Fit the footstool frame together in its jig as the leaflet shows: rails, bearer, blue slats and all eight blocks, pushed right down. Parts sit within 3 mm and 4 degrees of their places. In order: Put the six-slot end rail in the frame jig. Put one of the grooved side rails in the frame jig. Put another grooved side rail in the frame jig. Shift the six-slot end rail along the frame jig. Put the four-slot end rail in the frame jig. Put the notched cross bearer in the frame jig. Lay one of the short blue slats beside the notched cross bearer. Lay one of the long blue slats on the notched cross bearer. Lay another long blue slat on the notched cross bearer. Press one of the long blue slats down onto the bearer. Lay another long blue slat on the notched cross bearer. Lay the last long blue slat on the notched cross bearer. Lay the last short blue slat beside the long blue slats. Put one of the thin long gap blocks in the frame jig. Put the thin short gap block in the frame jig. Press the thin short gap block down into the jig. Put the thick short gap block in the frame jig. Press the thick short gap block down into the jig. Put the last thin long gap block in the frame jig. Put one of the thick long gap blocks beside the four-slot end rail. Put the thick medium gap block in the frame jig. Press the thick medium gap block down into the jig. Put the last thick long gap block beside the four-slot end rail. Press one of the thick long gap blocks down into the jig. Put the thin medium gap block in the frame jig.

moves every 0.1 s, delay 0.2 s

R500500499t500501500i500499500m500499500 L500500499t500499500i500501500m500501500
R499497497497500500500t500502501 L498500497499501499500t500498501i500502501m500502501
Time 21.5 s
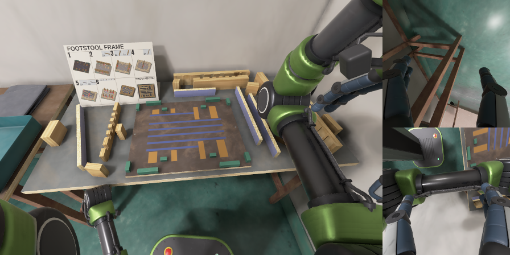C551 R559550286500600500504500600126t500425646i512574647m488574647e560575334 L398709297467588535490533406126t500575645i512426647m488426647e462656220 E503550

R498493494492501501500t500508503i500494502m500494502 L494500492498503498500t500492503i500506502m500506502
R496484489482501503500t500503500i500499500m500499500 L488499485496507495500t500496500i500502500m500502500
R493475486471500506500t500508502i500494502m500494502 L482498477493513492500t500492502i500506502m500506502
R491464486461500509500t500499498i500499499m500499499 L479494473491520490500t500501498i500501499m500501499
R488455488456500512500t500501498i500498499m500498499 L479488473490526490500t500499499i500502499m500502499
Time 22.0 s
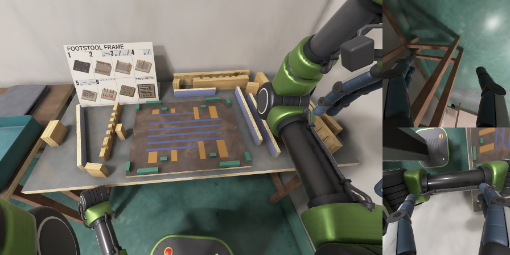C551 R558548284499599489505511599123t500431647i512570648m488570648e560575334 L396709295471590534487531406122t500569647i512430648m488430648e463656221 E503550

R487448494454500515500t500500498i500499498m500499498 L481482475491530491500t500500498
R485443501454501517500t500503499i500497499m500497499 L483476478491532493500t500497499i500502499m500502499
R485441509455502519500t500504500i500496500m500496500 L485472481491534495500t500496499i500504499m500504499
R485440517456504520500t500505500i500495500m500495500 L485468484491534497500t500495500i500505500m500505500
R485440526458506522500t500505500i500495500m500495500 L486465486490535499500t500495500i500505500m500505500
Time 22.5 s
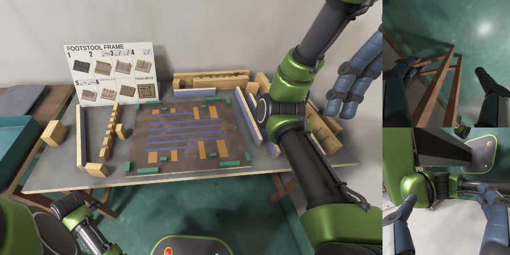C551 R553531279485579440499561580116t500433646i512566647m488566647e562583333 L389705286493595529460525412116t500567646i512433647m488433647e466657229 E503550

R486441535459508522500t500505500i500495500m500495500 L487462487490534501500t500495500i500505500m500505500
R487443543461510522500t500505500i500495500m500495500 L487460488490533503500t500495500i500505500m500505500
R489447549462512522500t500505500i500495500m500495500 L487458489490532505500t500495500i500505500m500505500
R490452556464515521500t500505500i500495500m500495500 L487457490490531506500t500495500i500505500m500505500
R491456561465517520500t500505500i500495500m500495500 L487457489490529507500t500495500i500505500m500505500
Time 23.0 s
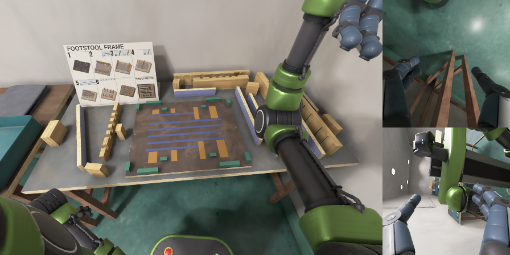C551 R546504291463521410479593530099t500442646i512558647m488558647e563592331 L384689279506599515421514440100t500558645i512442647m488442647e462659235 E503550

R493462567466518519500t500505500i500495500m500495500 L489463490491524506500t500495500i500505500m500505500
R495467571467519518500t500505500i500495500m500495500 L491471492493517505500t500495500i500505500m500505500
R497474574468521517500t500505500i500495500m500495500 L495482495495511504500t500495500i500505500m500505500
R499480577469522515500t500505500i500495500m500495500 L497490497t500495500i500505500m500505500
R501487578470523513500t500505500i500495500m500495500 L499496498499502501500t500495500i500505500m500505500
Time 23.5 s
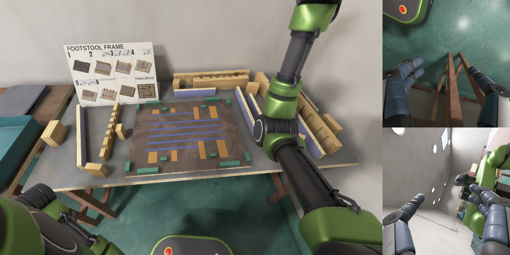C551 R542486317444468424457590493085t500449646i512551647m488551647e564600328 L379674275501600501405502469085t500551645i512449647m488449647e458659238 E503550

R503493580471523511500t500501500i500499500m500499500 Lt500495500i500505500m500505500
R505500580472524510500t500508500i500494500m500494500 Lt500495500i500505500m500505500
R506506580472525508500t500504500i500496500m500496500 Lt500499500i500501500m500501500
R508513580472525507500t500505500i500495500m500495500 Lt500492500i500506500m500506500
R510519578472525505500t500504500i500495500m500495500 Lt500496500i500504500m500504500
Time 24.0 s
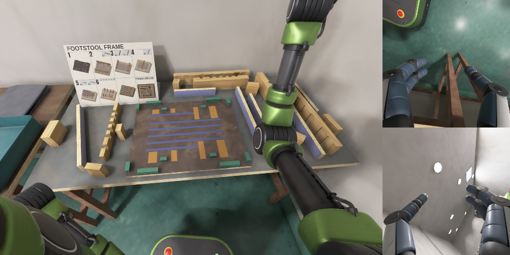C551 R542481347435436459440576477075t500454646i512546647m488546647e564606325 L379673275500600500404500472072t500544645i512455646m488455646e458659238 E503550

R512525577473525503500t500505500i500495500m500495500 Lt500495500i500505500m500505500
R513531575473525502500t500505500i500495500m500495500 Lt500496500i500505500m500505500
R515536572473525500500t500505500i500495500m500495500 Lt500495500i500505500m500505500
R517541568473525499500t500505500i500495500m500495500 Lt500495500i500505500m500505500
R519546564473525497500t500505500i500495500m500495500 Lt500495500i500505500m500505500
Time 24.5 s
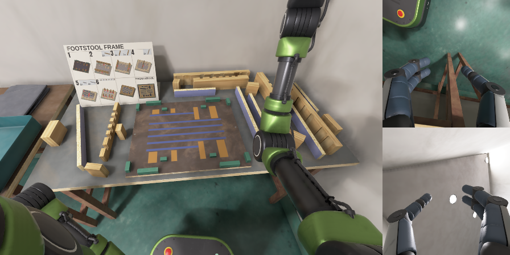C551 R545489380434426509427563474059t500462646i512538647m488538647e565612322 L379673275500600500404500472060t500538645i512461647m488461647e458659238 E503550

R520551561473524496500t500504500i500495500m500495500 Lt500495500i500505500m500505500
R521555557473524494500i500499500m500499500 Lt500495500i500505500m500505500
R522560553473523493500t500507498i500495499m500495499 Lt500495500i500505500m500505500
R523563547473522491500t500501500i500499500m500499500 Lt500495500i500505500m500505500
R524567543472521490500t500504499i500496499m500496499 Li500505500m500505500
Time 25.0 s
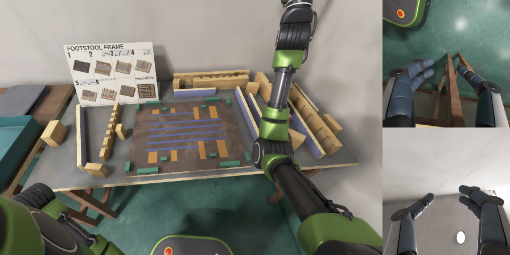C551 R553510410443443559421557478046t500469646i512532647m488532647e565618319 L379673275500600500404500472044t500530646i512469647m488469647e458659238 E503550

R525569537472520489500t500498501i500499501m500499501 Lt500496499i500503499m500503499
R525571532472519489500i500499500m500499500 Lt500492498i500506499m500506499
R525573525472518488500 Lt500500501i500500501m500500501
R525571519473517488500 Lt500498500i500502500m500502500
R522563513476514488500t500499500 Lt500504501i500500501m500500501
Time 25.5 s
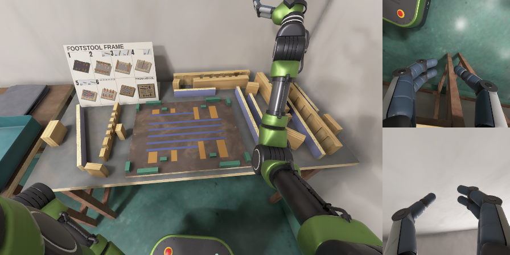C551 R563538428459479588423560478042t500470646i512529647m488529647e566622315 L379673275500600500404500472029t500522644i512476646m488476646e458659238 E503550

R517548507481510491500
R511530503488506494500
R506516500493503497500
hold
R501501499
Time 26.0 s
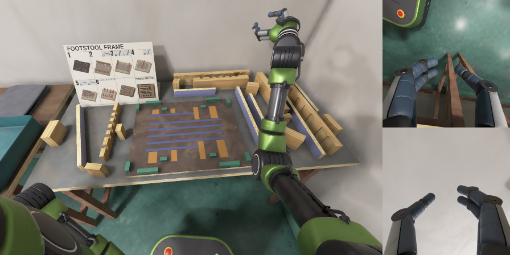C551 R570560433472509596428564473043t500469646i512529646m488529646e566626312 L379673275500600500404500472032t500525645i512476647m488476647e458659238 E503550

R500499499
hold
hold
hold
R500498498
hold
R500498498
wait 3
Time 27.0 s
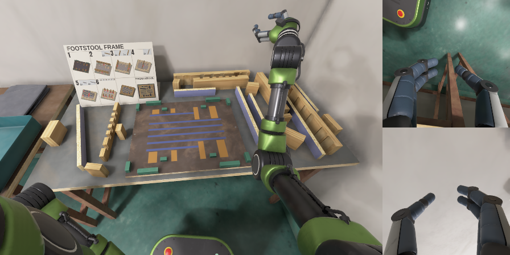C551 R571561432473511596428564473043t500469646i512529646m488529646e566626312 L379673275500600500404500472032t500525645i512476647m488476647e458659238 E503550

R500497499 L500497500
R500494499e499495500 L500494499e500495500
R500490499e499490500 L500490499e500490500
R500485499e499486500 L500486499e501485499
R500481498e499482500 L500482499e500481500
R500477498e500478500 L500478499e500478500
R500473499e500474500 L500474500e499475500
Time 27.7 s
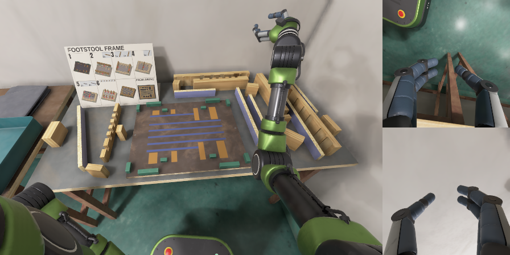C551 R571561432473511596428564473043t500469646i512529646m488529646e566625312 L379673275500600500404500472032t500525645i512476647m488476647e458659238 E503550

R500469499e500471501 L500470499e498473501
R500465499e500469503 L500466499e497472502
R500466499e500469502 L500466499e497472502
R500467498e500470502 L500468499e498472501
R500470499e500471501 L500470499e499472501
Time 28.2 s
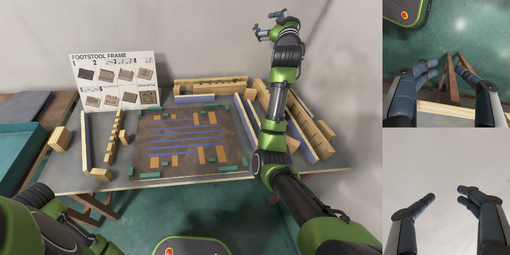C551 R571560432473511596428564473043t500469646i512529646m488529646e566624313 L379672275500600500404500472032t500525645i512476647m488476647e457658238 E503550

R500471498e500472500 L500472499e500472500
R500471499e500472500 L500472499e500472500
R500472499e500473499 L500473499e500472499
R500471499e500472500 L500472499e500472500
R501470499e500472500 L500471499e499472500
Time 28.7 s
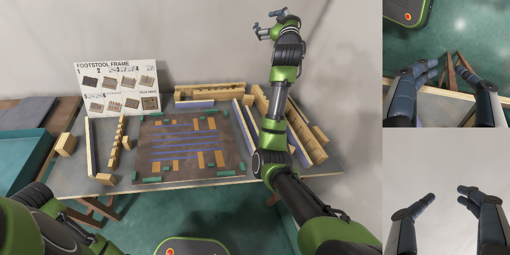C551 R571559432473511596428564473043t500469646i512529646m488529646e566625313 L379671275500600500404500472032t500525645i512476647m488476647e457660238 E503550

R501471498e500472500 L500471500e500472500
R501470498e500471500 L500471500e499472500
R500471498e499472500 L500472499e500471500
R500471499e499472500 L500472499e500471500
R500470499e499471500 L500471499e500471500
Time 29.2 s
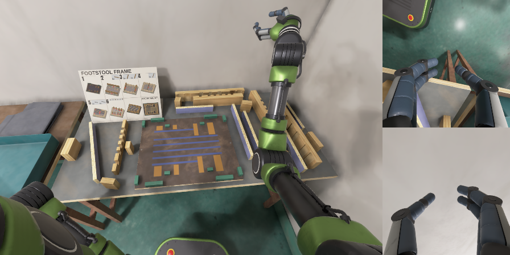C551 R571559432473511596428564473043t500469646i512529646m488529646e566624313 L379671275500600500404500472032t500525645i512476647m488476647e457658238 E503550

R500471499e499471500 L500471499e500471500
R500471499e499471500 L500471499e500471500
R500470498e500471500 L500470499e500471500
R500470498e499471500 L501471499e500471500
R500469498e500471501 L501470499e499471500
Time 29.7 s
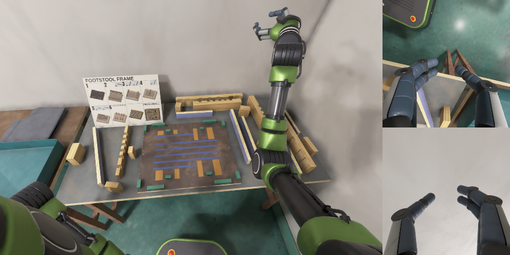C551 R571559432473511596428564473043t500469646i512529646m488529646e566625313 L379671275500600500404500472032t500525645i512476647m488476647e457660238 E503550

R500470499e500471500 L500471499e500472500
R500471499e500472500 L500471499e500472500
R500471499e500471500 L500471499e499472500
R500471498e500472500 L500472499e500472500
R500470498e500471500 L500471499e499472500
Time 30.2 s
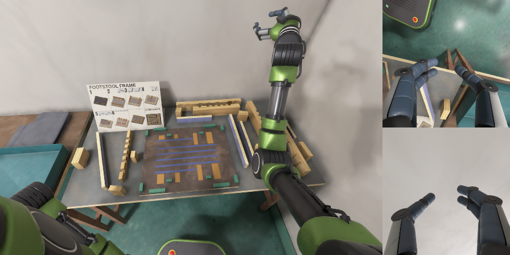C551 R571559432473511596428564473043t500469646i512529646m488529646e566625313 L379671275500600500404500472032t500525645i512476647m488476647e457660238 E503550

R500471498e500472500 L500472499e500472500
R501472499e500472500 L500472499e500472500
R501472499e500472500 L500472499e500472500
R501472499e500472500 L500472499e500472500
R500470498e500471500 L500471499e499472500
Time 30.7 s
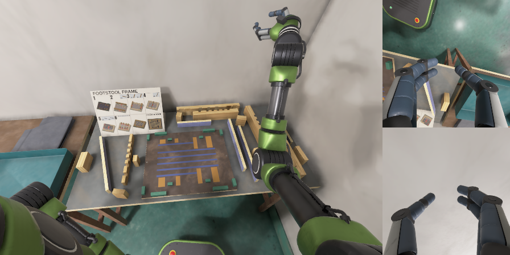C551 R571559432473511596428564473043t500469646i512529646m488529646e566625313 L379671275500600500404500472032t500525645i512476647m488476647e457660238 E503550

R500471498e499472500 L500472499e500472500
R500471498e499472500 L500472499e500472500
R500471499e499471500 L500471499e500472500
R500470499e499471500 L500471499e500471500
R500470499e499471500 L500470499e500471500
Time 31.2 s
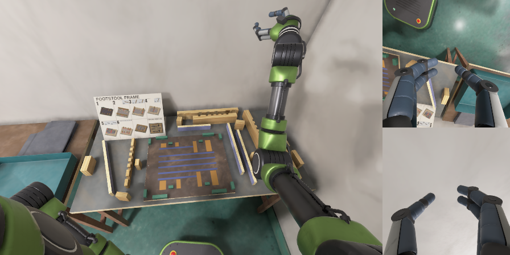C551 R571559432473511596428564473043t500469646i512529646m488529646e566625313 L379671275500600500404500472032t500525645i512476647m488476647e457660238 E503550

R500470498e499471500 L500471499e500471500
R500472498e499472499 L500473498e501471499
R500475498e499474498 L500476498e502471498
R500479498e499477498 L500479498e503474498
R500483498e499482498 L500483499e501480499
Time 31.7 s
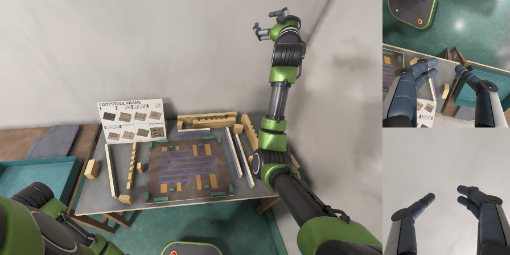C551 R571560432473511596428564473043t500469646i512529646m488529646e566624313 L379671275500600500404500472032t500525645i512476647m488476647e457658238 E503550

R501488498e500487499 L500488499e500487499
R501492499
L500496499
hold
hold
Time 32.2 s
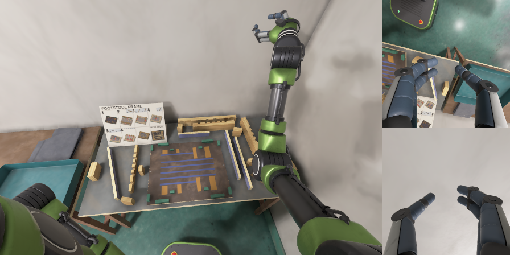C551 R571561432473511596428564473043t500469646i512529646m488529646e566626312 L379673275500600500404500472032t500525645i512476647m488476647e458659238 E503550

hold
R501505498499501499500
R503513498497502497500
R506529499494504494500
R510544499491505492500
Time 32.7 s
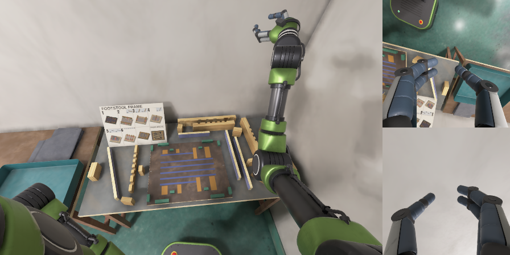C551 R571562432474511596428564473043t500469646i512529646m488529646e566626312 L379673275500600500404500472032t500525645i512476647m488476647e458659238 E503550

R514560499487506489500
R516572497484506488500
R517579494482506486500
R518582491482506486500
R518583488481506486500
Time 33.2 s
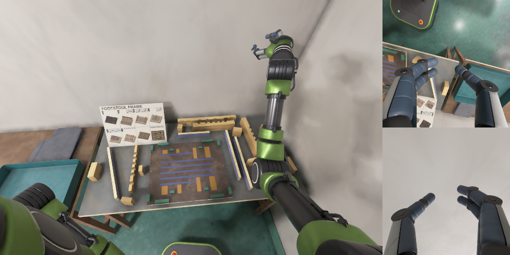C551 R576583432483529594435568467043t500469646i512529646m488529646e566631307 L379673275500600500404500472032t500525645i512476647m488476647e458659238 E503550

R517583486481505487500
R516583483481504487500
R516582480481503487500
R515581477481503488500
R515581474480503488500
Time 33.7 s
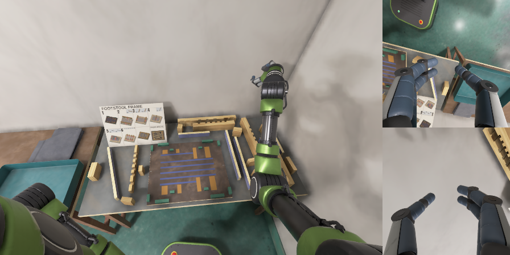C551 R583617428497554584446570454043t500469646i512529646m488529646e565640298 L379673275500600500404500472032t500525645i512476647m488476647e458659238 E503550

R514580471480502489500
R513579468480502489500
R512578465480501490500
R511577462481501490500
R510576459481500491500
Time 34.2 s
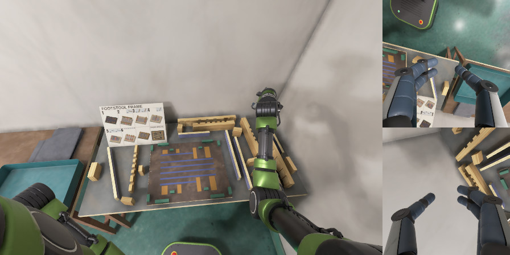C551 R589650417510573567455564437043t500469646i512529646m488529646e564647288 L379673275500600500404500472032t500525645i512476647m488476647e458659238 E503550

R509575457481500491500
R509574454480500492500
R508572452480500493500
R507571449480499493500
R506569447481499494500
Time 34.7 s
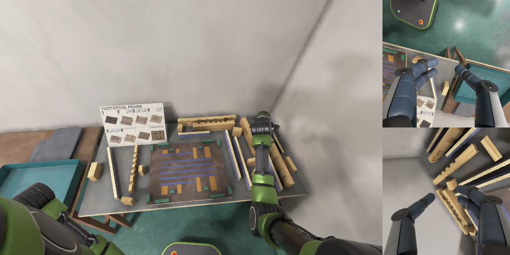C551 R593681400521586546462550422043t500469646i512529646m488529646e563652277 L379673275500600500404500472032t500525645i512476647m488476647e458659238 E503550

R505567444481499495500
R504565443482499495500
R502558445483499496500
R501550450485500497500
R500537462489500498500
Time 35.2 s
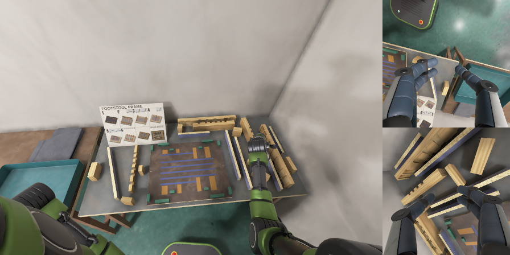C551 R596708379528593523467531411043t500469646i512529646m488529646e562656266 L379673275500600500404500472032t500525645i512476647m488476647e458659238 E503550

R500526473492500499500
R500514484
R500506492
hold
hold
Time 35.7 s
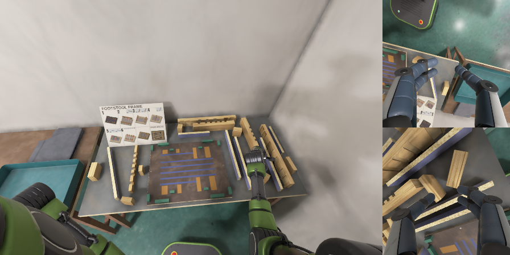C551 R596721366530595510468520408043t500469646i512529646m488529646e561658260 L379673275500600500404500472032t500525645i512476647m488476647e458659238 E503550

hold
B502499503
B510496510
B521491522
B532486533
B542482543
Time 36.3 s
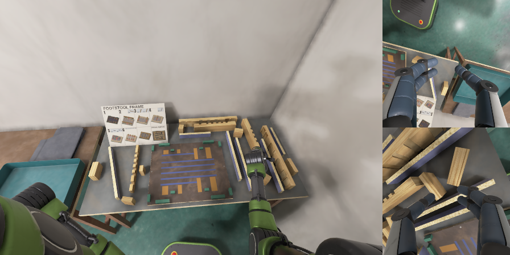C551 R597721367530595510468520408043t500469646i512529646m488529646e561658260 L379673276500600500404500472032t500525645i512476647m488476647e458660239 E503550

B550480551
B556478557
B558477561
B559477562
B558478560
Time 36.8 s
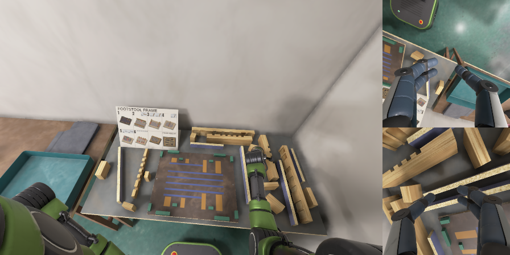C551 R596722366530595510468520408043t500469646i512529646m488529646e559658255 L378673275500600500404500472032t500525645i512476647m488476647e456659236 E503550

B555479556
B548481550
B540483542
B530487532
B519491521
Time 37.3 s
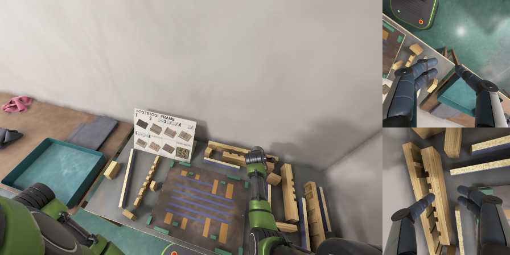C551 R596722365530595510468520407043t500469646i512529646m488529646e560658255 L378673274500600500404500472032t500525645i512476647m488476647e456659235 E503550

hold
L498500496
hold
hold
hold
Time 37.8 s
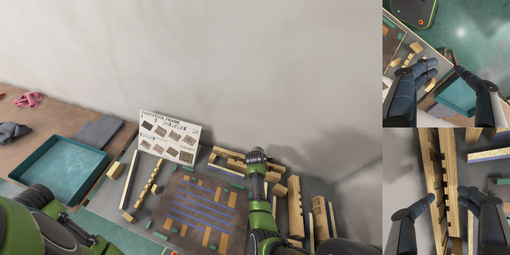C551 R596721365530595510468520408043t500469646i512529646m488529646e560658258 L378673274500600500404500472032t500525645i512476647m488476647e458659238 E503550

hold
hold
hold
hold
hold
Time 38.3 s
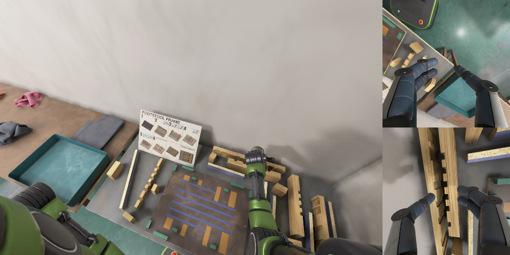C551 R596722365530595510468520407043t500469646i512529646m488529646e561658259 L379673275500600500404500472032t500525645i512476647m488476647e457659237 E503550

hold
hold
hold
E498508
E494531
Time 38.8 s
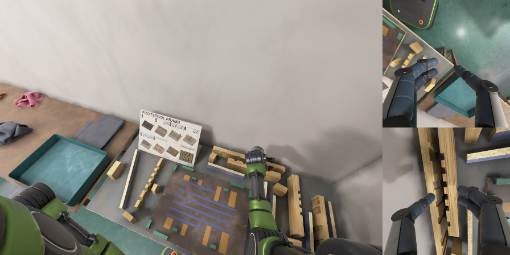C551 R596722366530595510468520408043t500469646i512529646m488529646e561658260 L379673275500600500404500472032t500525645i512476647m488476647e458659238 E503550

E490557
E487573
E488565
hold
hold
